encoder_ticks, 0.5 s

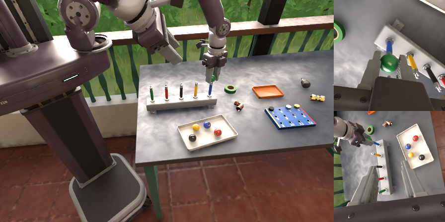R joints -53 31 10 87 52 26 141, 343 309 381, 5 63 -77, 77 -52 -38, 41. L joints 62 54 15 80 1 30 -73, 276 596 140, 1 0 -100, -18 -98 0, 31. Torso joints 820. Camera 682 6 588, -58 45 -68, 65 76 -4
1449,2403,2161,3043,2639,2344,3653,41,2757,2666,2215,2962,2058,2394,1213,31,820

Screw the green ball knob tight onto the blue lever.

1448,2404,2160,3042,2637,2344,3655,41,2758,2663,2223,2953,2051,2395,497,28,820
